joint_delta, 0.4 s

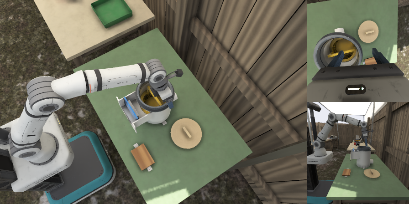R joints 9 31 77 -10 61 -1, 691 -132 292, 17 -18 -97, -9 -98 17, 90. Torso joints 451. Camera 448 -445 1237, 18 32 -93, 87 -49 0

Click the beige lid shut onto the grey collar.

R549451608379298591500
